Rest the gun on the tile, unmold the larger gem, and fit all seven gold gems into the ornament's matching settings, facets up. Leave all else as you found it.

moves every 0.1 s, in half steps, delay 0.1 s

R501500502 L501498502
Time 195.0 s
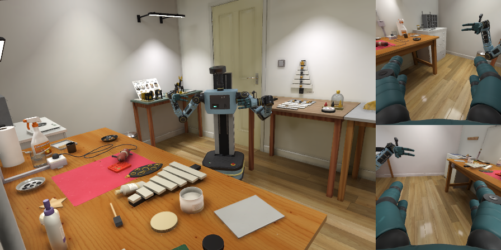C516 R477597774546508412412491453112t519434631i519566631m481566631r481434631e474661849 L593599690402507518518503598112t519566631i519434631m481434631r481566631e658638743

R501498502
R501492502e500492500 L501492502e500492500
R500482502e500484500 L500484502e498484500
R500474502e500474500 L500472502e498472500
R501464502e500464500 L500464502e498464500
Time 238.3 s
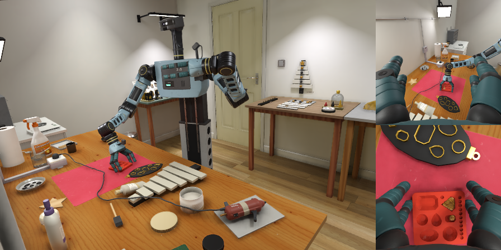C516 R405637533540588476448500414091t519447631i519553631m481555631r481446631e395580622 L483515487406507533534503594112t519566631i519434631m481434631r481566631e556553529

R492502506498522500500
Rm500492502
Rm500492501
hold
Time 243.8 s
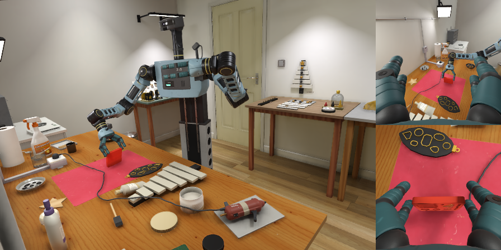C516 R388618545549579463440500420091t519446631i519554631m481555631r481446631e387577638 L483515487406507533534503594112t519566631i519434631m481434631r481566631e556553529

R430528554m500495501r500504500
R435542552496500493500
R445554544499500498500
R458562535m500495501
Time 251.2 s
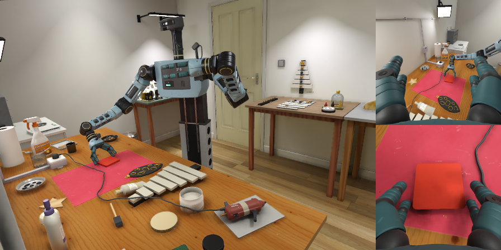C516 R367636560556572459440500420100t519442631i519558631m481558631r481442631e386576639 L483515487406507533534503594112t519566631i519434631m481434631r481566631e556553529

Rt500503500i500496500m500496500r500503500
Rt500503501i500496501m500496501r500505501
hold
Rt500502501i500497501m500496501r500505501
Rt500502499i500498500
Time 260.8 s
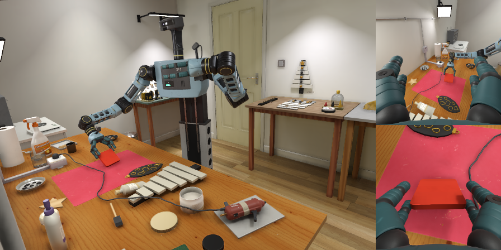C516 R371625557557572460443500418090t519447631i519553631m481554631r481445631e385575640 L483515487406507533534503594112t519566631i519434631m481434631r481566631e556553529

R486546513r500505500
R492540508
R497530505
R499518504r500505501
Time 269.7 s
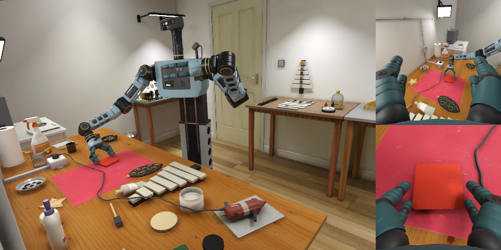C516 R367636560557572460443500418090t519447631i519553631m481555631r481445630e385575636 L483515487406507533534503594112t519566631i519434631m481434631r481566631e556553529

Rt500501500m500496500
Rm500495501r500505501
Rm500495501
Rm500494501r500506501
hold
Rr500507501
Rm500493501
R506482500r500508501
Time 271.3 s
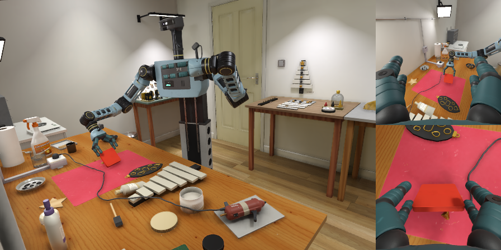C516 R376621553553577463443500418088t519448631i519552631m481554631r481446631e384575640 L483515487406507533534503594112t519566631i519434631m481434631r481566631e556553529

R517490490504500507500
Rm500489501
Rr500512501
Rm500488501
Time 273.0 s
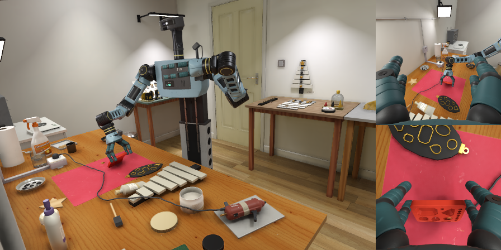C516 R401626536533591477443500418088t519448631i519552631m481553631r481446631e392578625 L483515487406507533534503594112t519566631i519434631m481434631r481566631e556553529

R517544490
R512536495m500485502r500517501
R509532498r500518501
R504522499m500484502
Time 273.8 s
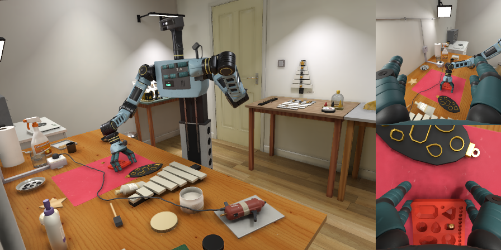C516 R405637533534591477443500418088t519448631i519552631m481554631r481447631e396580622 L483515487406507533534503594112t519566631i519434631m481434631r481566631e556553529

Rt500499500i500501500m500484502r500517502
Rt500491500i500509500m500492504r500509504
Rm500493504r500508504
Rm500494503r500506504
Ri500502500m500494502r500505503
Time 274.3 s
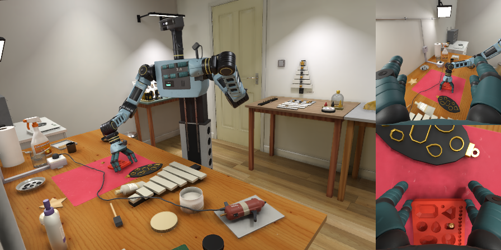C516 R405637533534591477443500418101t519441631i519558631m481555633r481447632e396580622 L483515487406507533534503594112t519566631i519434631m481434631r481566631e556553529

Rm500495502r500503502
Rm500496501r500502501
R503492503m500497501r500501500
R503478503m500498500r500499499
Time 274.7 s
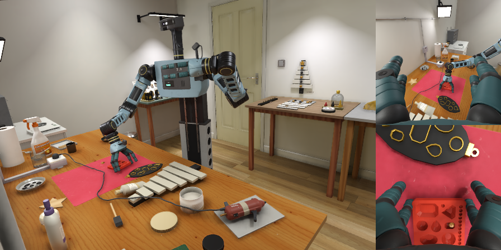C516 R405637533534591477443501417105t519439631i519561631m481556633r481446634e396580622 L483515487406507533534503594112t519566631i519434631m481434631r481566631e556553529

R501460502r500499499
R500446502m500499499r500498499
R500444502m500501499r500498499
R500448502m500503499r500497499
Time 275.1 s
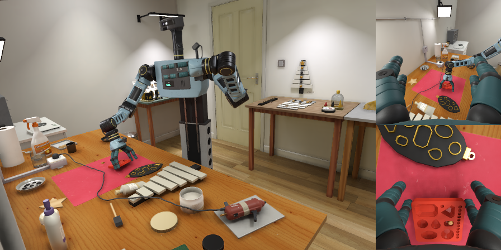C516 R405632533534591477443500418105t519439631i519561631m481555633r481444633e395579623 L483515487406507533534503594112t519566631i519434631m481434631r481566631e556553529

R500462502m500505499r500497499
Rm500504499r500497499
Rm500503499
hold
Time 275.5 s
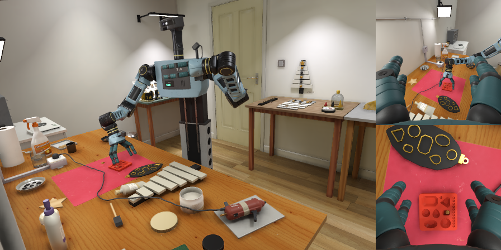C516 R405625533533591477443500418105t519439631i519561631m481559632r481441632e393578623 L483515487406507533534503594112t519566631i519434631m481434631r481566631e556553529

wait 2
Rt500499500i500501500m500501500r500498500
Rt500497500i500503500m500503500r500497500
Rt500496500i500504500m500505500r500495500
Rt500496500i500504500r500496500
Ri500503500m500503500
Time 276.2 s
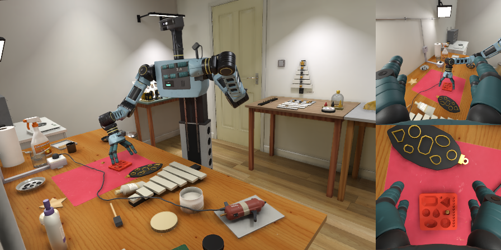C516 R405625533534591477443500418112t519435631i519565631m481565631r481435631e393578622 L483515487406507533534503594112t519566631i519434631m481434631r481566631e556553529

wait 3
R487498509497508497500t500507500i500493500m500493500r500507500
R473496518495518495500t500512500i500488500m500488500r500512500
R456494526492530490500t500512500i500488500m500489500
R445496531489536487500t500511500i500489500m500489500r500510500
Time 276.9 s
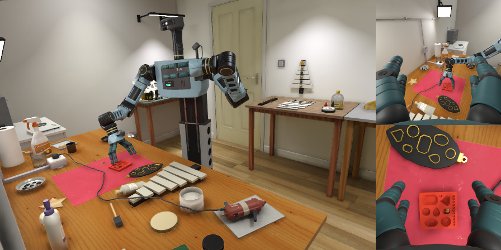C516 R404625534534591475442500419108t519438631i519563631m481563632r481438632e393579625 L483515487406507533534503594112t519566631i519434631m481434631r481566631e556553529

R440496534487540486500t500512499i500489499m500489499r500510499
R437496536486542488500t500511494i500489496m500489498r500510498
R437496538486542490500t500513487i500489490m500489491r500511492
R435496537486542490500t500516483i500482483m500485485r500514486
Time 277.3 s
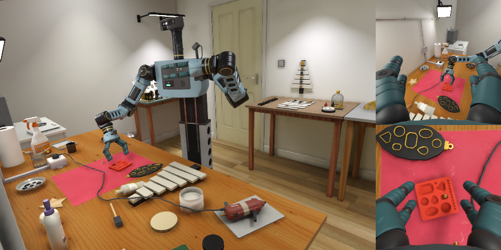C516 R394624539533586461424500435074t519456630i519546630m481547631r481453631e392580635 L483515487406507533534503594112t519566631i519434631m481434631r481566631e556553529

R435496537484542490500t500513486i500485484m500485483r500516483e501502568
R437498538484542492500t500509490i500488487m500488486r500513486
R439502538483544494500t500508495i500492492m500491491r500509490
R441508537483544494500t500509498i500492496m500492495r500508494
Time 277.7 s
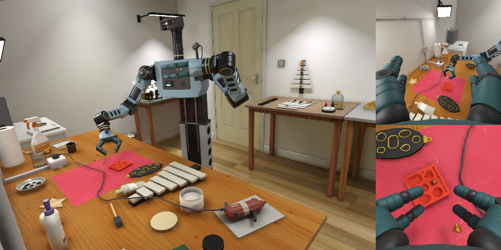C516 R384623543528581449412500452042t519472613i519530615m481531616r481468617e392581647 L483515487406507533534503594112t519566631i519434631m481434631r481566631e556553529

R442518535481542495500t500509499i500490498m500491497r500508497
R446528534482542497500i500494499m500491498r500510498
R451534531482540497500i500494499m500494499r500506499
R458534528484536498500i500499500m500499500r500501500
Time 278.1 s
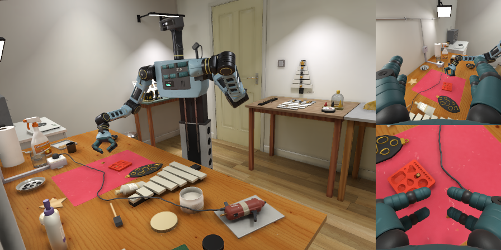C516 R373626549515573434402500478020t519483609i519519609m481520609r481480609e396582656 L483515487406507533534503594112t519566631i519434631m481434631r481566631e556553529

R467530523488530499500t500502499i500497499m500498499r500502499
R475522516492522500500t500501500i500499500m500500501r500501500
R485514511494514500500t500501499i500497499m500497499r500503499
Rt500499500i500499500m500499500r500501500
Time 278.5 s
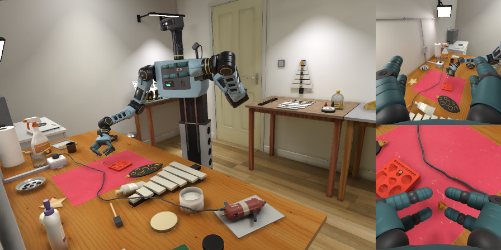C516 R366631553503568427400500496015t519485609i519516609m481517609r481483609e402584660 L483515487406507533534503594112t519566631i519434631m481434631r481566631e556553529

Rm500499500
Rt500499501
hold
R501498502
R500506498
R498520491502502500500
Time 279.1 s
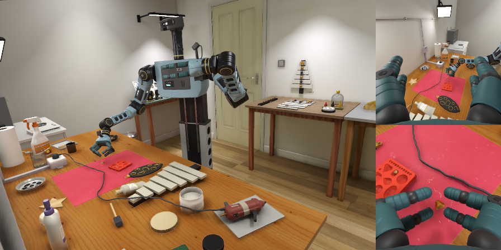C516 R365632553501567425400500499015t519484609i519515609m481516609r481484609e403584660 L483515487406507533534503594112t519566631i519434631m481434631r481566631e556553529

R497532487
R496536484
R497534487
R498530493
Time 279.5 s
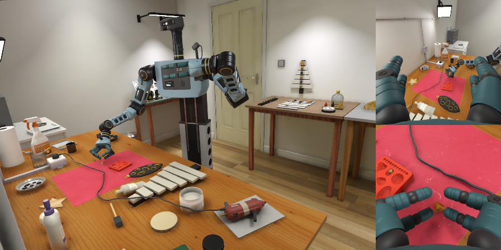C516 R365636552500567426400500500015t519484609i519515609m481516609r481484609e403585657 L483515487406507533534503594112t519566631i519434631m481434631r481566631e556553529

R500522498
hold
R501504502
R501504502r500500501
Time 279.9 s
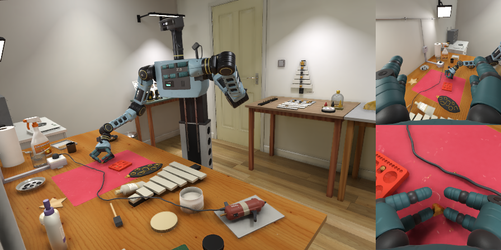C516 R364640550500567426400500500015t519484609i519515609m481516609r481484608e403586655 L483515487406507533534503594112t519566631i519434631m481434631r481566631e556553529

hold
Rm500500501
Rt500505500i500495501m500495501r500504501
hold
Rt500505500i500495500m500495500r500505500
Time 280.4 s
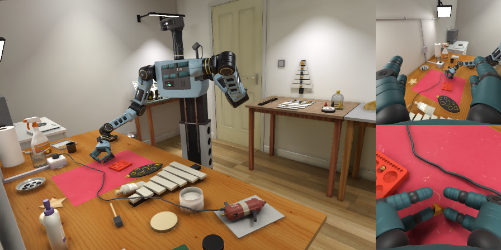C516 R364640550500567426400500500011t519486609i519513609m481515609r481485609e403586655 L483515487406507533534503594112t519566631i519434631m481434631r481566631e556553529

Rt500505500i500495500m500495500r500505500
Rt500505500i500495500m500499500r500501500
Rt500505500i500495500
Rt500500499i500499499m500497498r500502498
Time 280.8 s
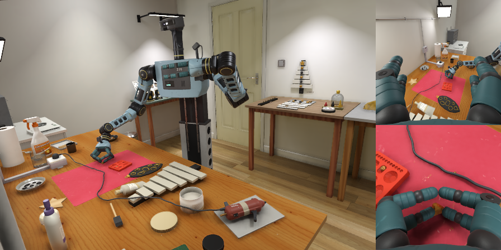C516 R364640551500567426400500500000t519493609i519507609m481513610r481487610e403586655 L483515487406507533534503594112t519566631i519434631m481434631r481566631e556553529

Rt500500499i500499498m500496498r500504498
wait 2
R501502502t500500499
R501490502
R500474502
R500462502
R501460502
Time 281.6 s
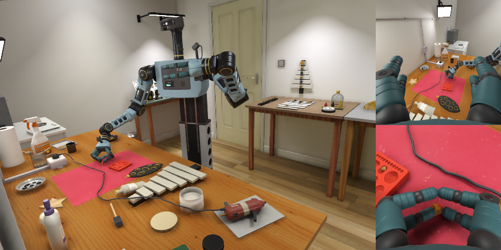C516 R364639550500568426400500500000t519492608i519507608m481513610r481487610e403586656 L483515487406507533534503594112t519566631i519434631m481434631r481566631e556553529

R501472502
hold
hold
hold
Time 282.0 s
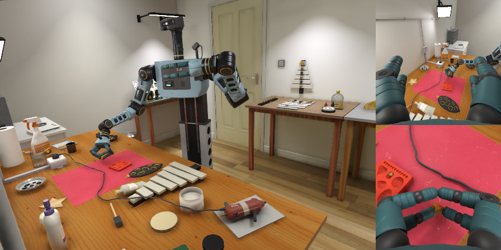C516 R364634551500567426400500500000t519492608i519507608m481513610r481487610e402585657 L483515487406507533534503594112t519566631i519434631m481434631r481566631e556553529

hold
hold
Re489492503
Re468480511
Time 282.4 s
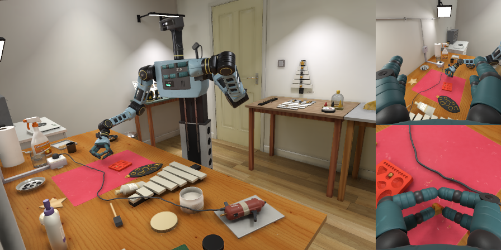C516 R364633550500567426400500500000t519492608i519507608m481513610r481487610e402585657 L483515487406507533534503594112t519566631i519434631m481434631r481566631e556553529

Re450466516
R501498502e442460518
R515484498500504500500e456468518
R537464493500506500500e483484516
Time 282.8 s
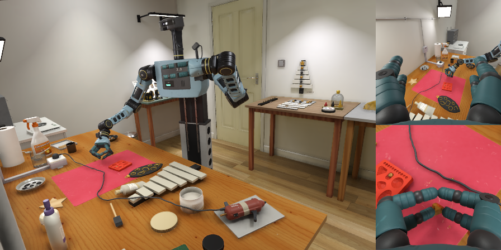C516 R364633550500567426400500500000t519492608i519507608m481513610r481487610e396581659 L483515487406507533534503594112t519566631i519434631m481434631r481566631e556553529

R568446484500510500500e518508511
R593436476500512500500e547526504
R613448471498514500500
R624466468498516500500
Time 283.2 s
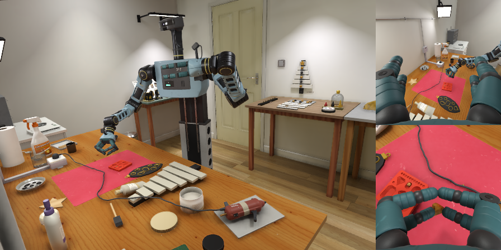C516 R375625547495568427400500506000t519492608i519507608m481513610r481487610e397580662 L483515487406507533534503594112t519566631i519434631m481434631r481566631e556553529

R631484465498518500500
R633492464500518500500
R635494464500516500500
R635496466500516500500e617528462
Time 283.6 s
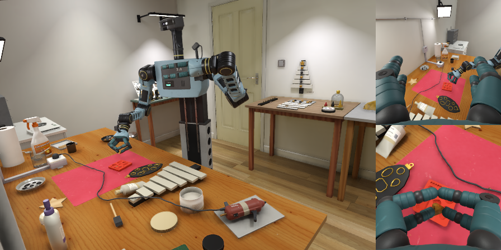C516 R397623542488568427401500516000t519492608i519507608m481513610r481487610e413589658 L483515487406507533534503594112t519566631i519434631m481434631r481566631e556553529

R636498467498516500500e617518462
R635498464498516500500e619508462
R635502464500516500500e620498460
R635506466500516500500e607490459
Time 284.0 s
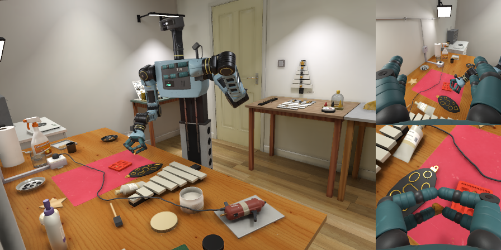C516 R419623536482567428403500525000t519492608i519507608m481513610r481487610e433593652 L483515487406507533534503594112t519566631i519434631m481434631r481566631e556553529

R626520468500516502500e568492462
R610536472498514501500e530496462
R586544479498510501500e506500467
R561544487498508500500e495502470
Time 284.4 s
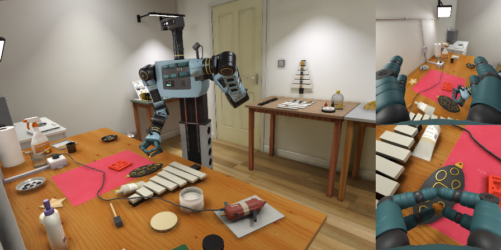C516 R440627530475567430406499534000t519492608i519507608m481513610r481487610e447591646 L484515487406507533534503594112t519566631i519434631m481434631r481566631e556553529

R537530493e491502479
R519518499e491502487
hold
hold
